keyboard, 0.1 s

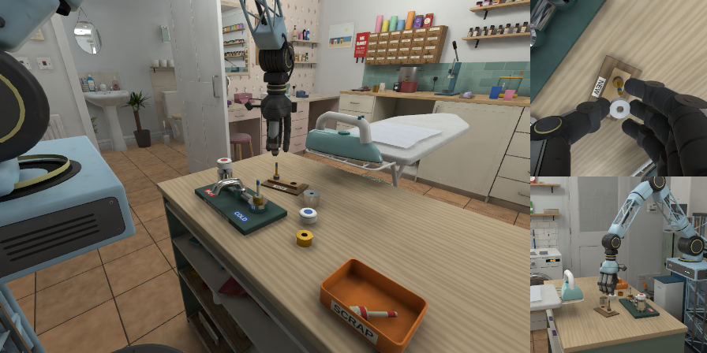R 37 244 807, 1 100 6, 21 -6 97, 22, tips 0 -22 176, 30 16 177, 0 23 179, -30 16 177. Camera 386, 0 40 92, 100 1 0

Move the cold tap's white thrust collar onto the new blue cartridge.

> x15
